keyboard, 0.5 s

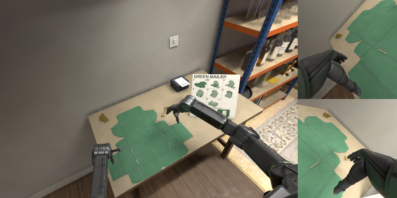R 92 780 655, -3 100 -7, -58 4 81, 81, tips 13 -10 103, 18 89 104, 3 90 105, -11 90 102, -24 88 86. L -277 821 436, 4 100 -8, 40 -9 -91, 81, tips 13 10 103, 18 -89 104, 3 -90 105, -10 -90 102, -24 -88 86. Base. Camera 1672, -5 68 73, 100 8 0

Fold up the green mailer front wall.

R> d25 f24 w4 k1 e1 l2
